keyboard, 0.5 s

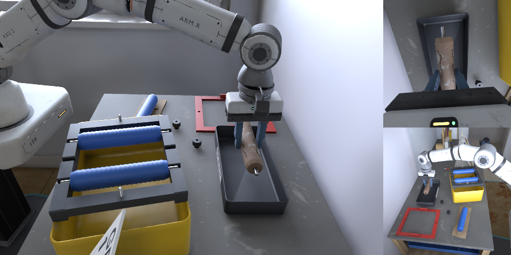R 141 388 493, 4 100 0, -100 4 -1, 37. Camera 482, 1 58 82, 100 -3 0

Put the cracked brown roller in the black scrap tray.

> d5 f48 x37
